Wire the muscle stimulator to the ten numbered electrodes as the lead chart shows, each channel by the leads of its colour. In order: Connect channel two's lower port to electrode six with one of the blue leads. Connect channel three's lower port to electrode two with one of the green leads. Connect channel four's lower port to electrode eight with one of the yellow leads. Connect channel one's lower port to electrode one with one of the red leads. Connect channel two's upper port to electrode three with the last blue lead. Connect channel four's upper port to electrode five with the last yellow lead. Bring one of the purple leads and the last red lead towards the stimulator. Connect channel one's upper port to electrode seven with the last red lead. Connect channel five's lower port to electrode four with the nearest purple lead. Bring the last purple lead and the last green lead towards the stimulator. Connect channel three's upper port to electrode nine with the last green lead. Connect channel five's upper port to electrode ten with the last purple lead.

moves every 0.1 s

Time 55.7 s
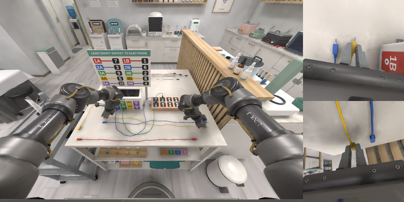C545 R600665347566575493512499599012e579567325 L406667369446584508514500599012e420573323 E500545

R485469510507505510500 L516474496500509500500
R482470514509507513500 L522474495500512500500e493472503
R480473517509508515500 L526476494500514500500
R478477520509508515500 L528480494500516500500
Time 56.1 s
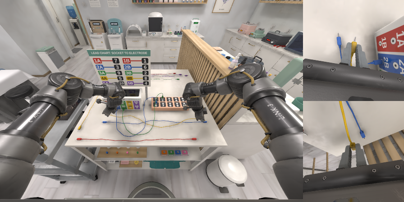C545 R592652353550587497523490597012e587552324 L415656367448584518532499595012e416561324 E500545

R477480520509508515500 L527484495500516500500
R476483520510508515500 L527488496499516500500
R477484521510508515500 L526490497499516500500
R478486521510508515500 L526493497500516500500
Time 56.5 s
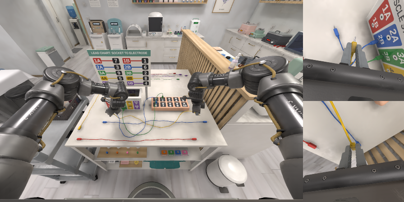C545 R582645362530595505537484591012e595545322 L427651366454584529554500584012e417556324 E500545

R478488521510508516500 L525495498500516500500
R477490521510508516500 L524497498500516500500
R477491521510508515500 L523499499500516500500
R477492521510508515500 L521501500500516500500
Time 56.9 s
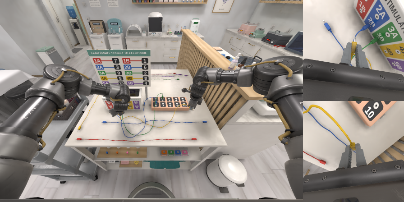C545 R573641370510598516551481584012e601544319 L437650365462584539572500570012e418554325 E500545

R476493522510508515500 L520502501500516500500
R477494521510507515500 L519503502500516500500
R477495521511508515500 L519504503500517499500
R478497521511508515500e512510495 L517505504500517499500
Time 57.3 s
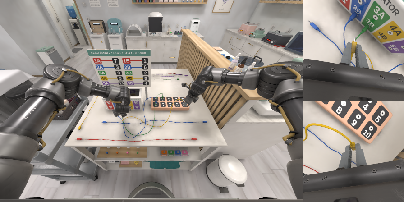C545 R563639380492595531565482574012e606547317 L444651366472584547586500551012e419553325 E500545

R477498521510508515500e509510496 L516507504500516500500
R477499520510508515500e509515496 L515508506500516500500e491511497
R477501521510508515500 L514509507500516500500
R478504520510507516500 L511510509500516499500
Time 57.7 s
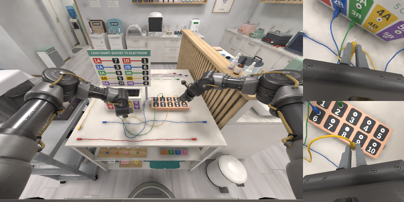C545 R553638388476586545576488564012e609553316 L451655369484584552596501529012e416557324 E500545

R478505520511507516500 L511511509500516499500
R479508520511508515500 L509512510501516499500e487511495
R480511519510508514500 L507512510501514500500e484516495
R483514515508507512500 L504511511500512500500
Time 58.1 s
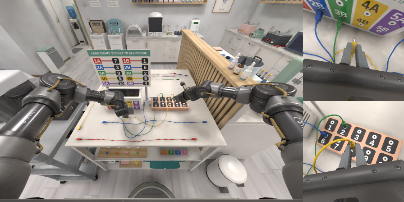C545 R545642397465573559584497553012e610564315 L454660373495584554600501508012e411561323 E500545

R486518512507505510500 L502510511500510499500
R490519508 L502507512
R495519504 L502506510500502500500
R498511501 L501503506
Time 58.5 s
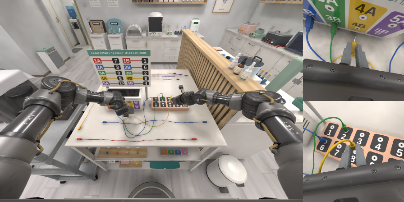C545 R542649400463567564586500551012e607574315 L455663378499584555600500501012e410564322 E500545

R499505499500500500500
hold
hold
hold
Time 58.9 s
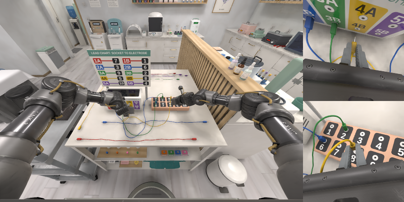C545 R542650400463567564586500550012e607575315 L455663378499584555600500501012e410564322 E500545

R500505500 L501500507
R500510500 L501500512500501500500
R500512500 L501500512
R500510501 L500500510
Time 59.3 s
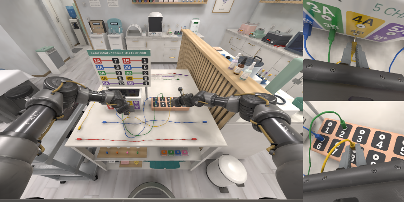C545 R541654400463567564586500551012e606576314 L455663382500584554600500500012e411564322 E500545

R500510500 L500499510
R500509499 L500499509
R500510499 L500500507
hold
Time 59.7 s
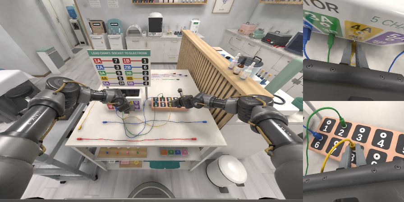C545 R541656400463566565586500550012e605579315 L455663385500584554600500500012e413565323 E500545

hold
hold
hold
R500508500 L500500507
R500512500 L499500511
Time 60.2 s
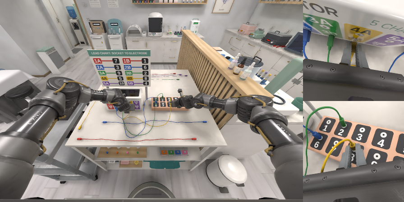C545 R542656401462566565586500550012e605579315 L455663386500584554600500500012e413565324 E500545

R500515500 L499500514
R500517500 L499500516
hold
hold
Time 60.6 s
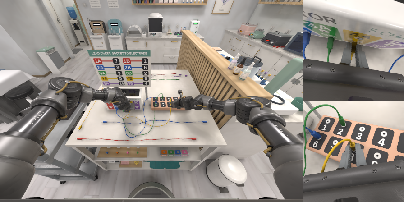C545 R542658401462565566587500550012e604581315 L455663388500585553600500500012e414566325 E500545

R499505500 L499500505
R499499500 L499500499
R500497500 L499500498
hold
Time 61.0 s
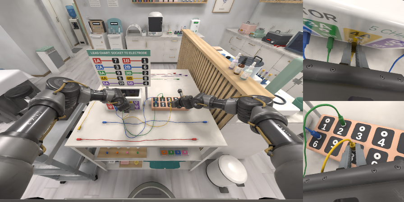C545 R541657399462567564586500551012e605579314 L455663386500584555600500500012e413565322 E500545

L500499498
hold
R500497499
hold
hold
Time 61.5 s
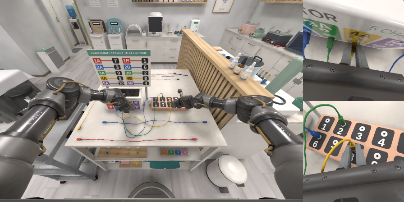C545 R541657399463567564586500551012e605579314 L455663386500584555600500500012e413565322 E500545

R500497499501500500510 L500499498500500500510
R500497499501500500509 L500499498500500500509
hold
hold
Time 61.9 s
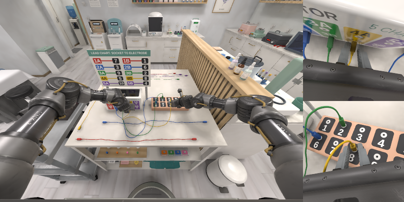C545 R541656400463567564586500550022e605579314 L455663386500584555600500500021e413565323 E500545

R502498494 L498497496
R506493487 L496491491
R509488477498499498500 L492485484500498500500e486485498
R511486469496496493500 L485481477500493500500e484483497
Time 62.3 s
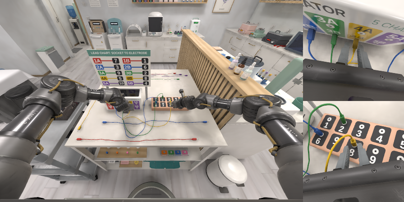C545 R543654394463568563586499551021e610576312 L453660382499584555600500501021e410562322 E500545

R511488466494493488500 L478483472500489500500e482485496
R510492466492492486500 L474486472500486500500
R509495467491491485500 L472490472500484500500
R508497469490491485500e497473506 L471492474500483500500
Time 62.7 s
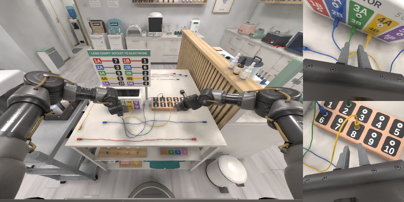C545 R548650381470579553579489560021e615566312 L443654371490584554598500520021e402557320 E500545

R508498469490491485500e492474508 L472494474500483500500
R507498469491491485500 L472495474499483501500
R508499469491491484500 L471496475499483501500
R507500471491492484500 L471497476500483500500
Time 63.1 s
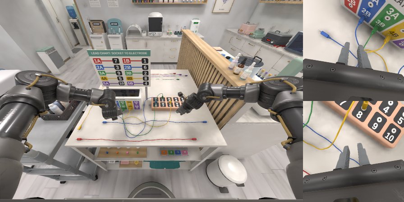C545 R551649368482590540568482571021e612557315 L432651360477584550591500542021e399556319 E500545

R507501471491492484500 L470499476500482500500
R506502472491491485500 L470499476499483501500e498494500
R507502472491491485500 L471500477499483501500e502489502
R507502472491491485500 L472499477500483501500
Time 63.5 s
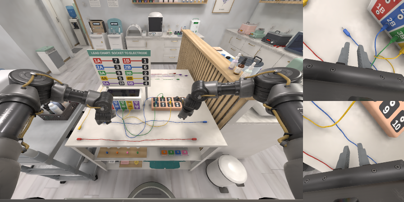C545 R554649356498596527554478581021e605552318 L420651350466584543578500563021e397554318 E500545

R507502473491492484500 L472500477500483500500e502487502
R506503474491492484500 L471501478500483500500e500488500
R505503475491491484500 L471501479499483500500e495494498
R506504475491491485500 L472502479499483500500
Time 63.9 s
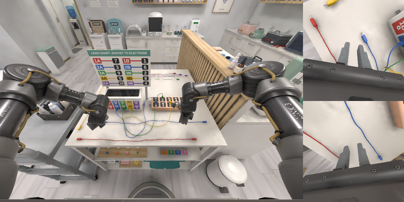C545 R556650345517597516538478590021e593549323 L408651341457584533560499580021e395550317 E500545

R506504476491492485500 L473502480500483500500
R506505476491492485500e465499508 L474503480500483500500
R506505477492492485500e459497507 L474504480500484501500e494497497
R506505478492492485500e456497506 L475505481499484500500e496493497
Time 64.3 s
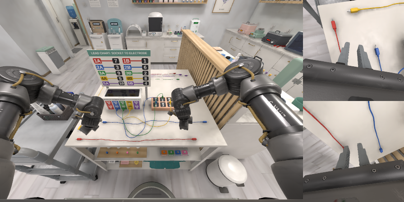C545 R559653336536593508523483596021e579549326 L397652332450584522539499592021e391551315 E500545

R506507479491492485500e455499504 L476505483499484500500
R507507481491491485500e457505502 L476506484500483500500
R506508483492491485500e459510501 L478507485500484500500
R506509484492492486500e459512498 L480509487500485500500
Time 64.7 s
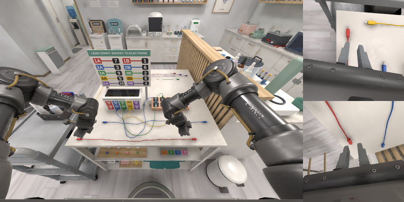C545 R562656327554584503507492599021e562551327 L387655325446584509516499599021e386551312 E500545

R506509488493493487500e462514497 L485509491500486500500
R506509493494494489500e471516496 L489509494500489500500
R504507497496496493500 L494506498500493500500
hold
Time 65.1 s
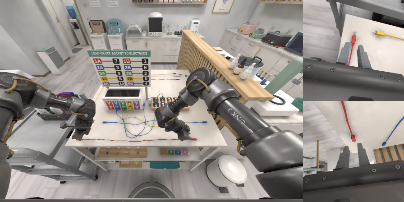C545 R564660324567575501498500600021e550557325 L382659323446584501500499600021e384554311 E500545

R501501499 L501500500500499500500
R501500499500500500500 L501499500
hold
R501501500 L499502500
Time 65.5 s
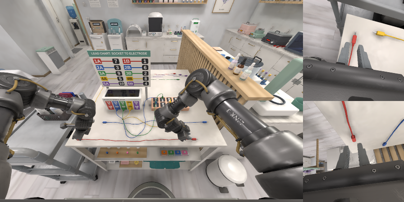C545 R564660324567574501498500600021e549558325 L382659323446584500499500600021e384554311 E500545

R507507501 L495509501
R515515501500501500500 L490517502
R518518501 L488520502
R517517500500501500500 L489519502e495518495
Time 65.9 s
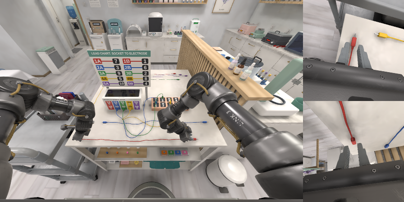C545 R569665324567574501499500600021e552561325 L378665323446584500499500600021e383558310 E500545

R514514500 L490516501e492517493
R511512500 L491512500e494514494
R507508500e508509500 L494509499500500500500e496509496
R505505499e507507500 L497506500e497506497
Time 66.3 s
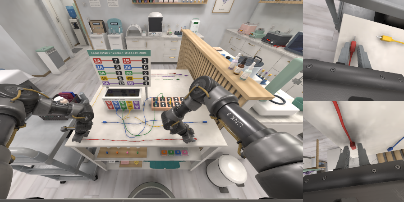C545 R574669324567574500499500600021e556565325 L375670324445584500499500600021e381563308 E500545

R503503500 Le499502499
hold
hold
R500499500500500500479 L499500499500500500479
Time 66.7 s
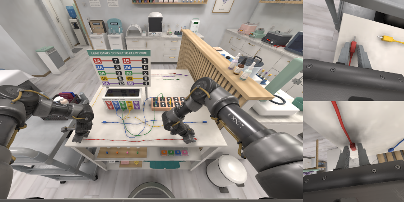C545 R575671324567574500499500600021e557566325 L374671324445584500499500600021e380564308 E500545

hold
L500500500
hold
R499498500 L501498500
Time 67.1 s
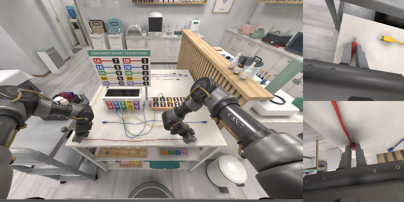C545 R575670324567574500499500600012e557566325 L374671324445584500499500600012e380564308 E500545

R497489501 L504489501500501500500
R494479504501501501500 L507478504500503500500
R489471511503504505500 L513472508500509500500
R484466519505507508500 L518470512500514500500
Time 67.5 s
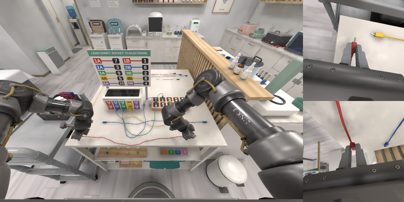C545 R571661328564577500503497600012e559559326 L378662326446584505508500600012e380559308 E500545

R479466527507510511500 L523473517500517500500
R475469532508512513500 L524477521500519500500
R473474536508512514500 L524482523500520501500
R473477537508512514500 L524486523500520501500
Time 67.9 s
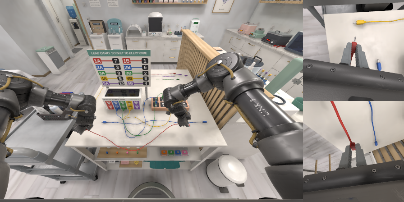C545 R560649341548588500521489597012e564544326 L388653335449584519535500594012e383552310 E500545

R473480537509511514500 L523490523500520500500e509491506
R473483538509511514500 L522493523500520500500e506492503
R472485539509512514500 L520496523500520500500e504494502
R472487538508512514500 L519497523500520500500e500497500
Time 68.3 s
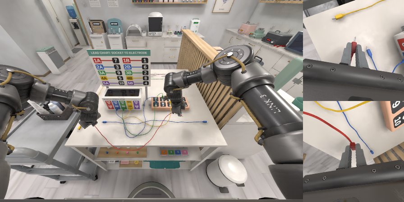C545 R548641357530595504540483590012e567539326 L397650345456584533560501580012e386548312 E500545

R471488539509512514500 L519499523500521499500e490505495
R472491539509511514500 L518502523500520499500e484515491
R472493539509511514500 L515504523501520500500e483518489
R473494539509512514500 L514506523501520500500e485514491
